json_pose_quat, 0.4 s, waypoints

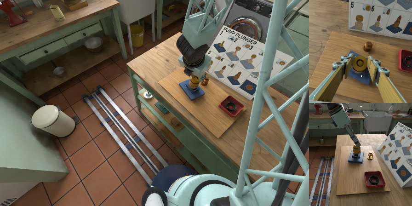R 629 204 973, 47 -19 -87, -36 -93 1, 47. Camera 42 235 1578, 46 19 -87, 38 -93 0
{"arm": {"position": [0.629, 0.204, 0.973], "rotation": [0.051, 0.949, -0.178, 0.255], "gripper": 0.047}}

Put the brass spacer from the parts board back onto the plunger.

{"arm": {"position": [0.628, 0.204, 0.956], "rotation": [0.049, 0.949, -0.178, 0.254], "gripper": 0.035}}
